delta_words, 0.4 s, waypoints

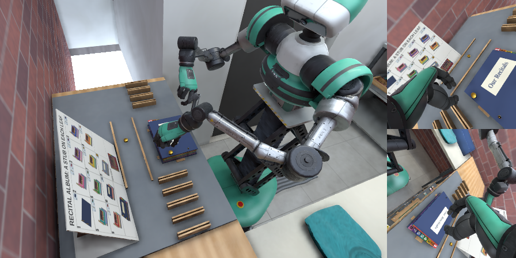R 25 668 769, -33 94 -4, 48 13 -87, 26, tips 15 26 124, 23 68 125, 6 67 125, -10 41 66, -22 39 60. L -20 720 563, 0 100 -1, 100 0 -1, 22, tips 15 -28 124, 23 -65 126, 7 -66 125, -10 -40 66, -22 -39 60. Base. Camera 868, 8 74 67, 99 -11 0

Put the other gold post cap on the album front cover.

R left 73 up 1 near 23 tipnear 3 cw 30 tipright 5t500500500r500500499l500500499 L right 4 up 13 near 12 tipaway 0 open 1t500502500m500500500l500500500 B500500500
